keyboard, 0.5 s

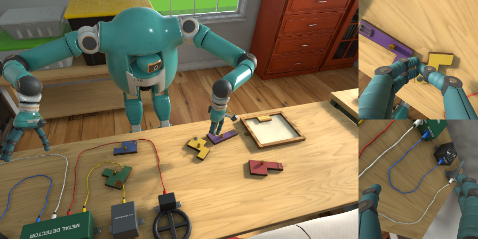R -537 629 516, -12 82 -55, -38 -55 -74, 126, tips 0 -75 146, 12 74 147, -12 74 147. L 164 718 705, 0 100 0, -52 0 -85, 0, tips 0 5 145, 12 -6 146, -12 -6 146. Base. Camera 1537, 0 67 74, 100 -1 0

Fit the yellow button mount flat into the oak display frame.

L> a29 f13 s7 z18 thumb 0 19 2 index 0 -17 2 middle 0 -16 2
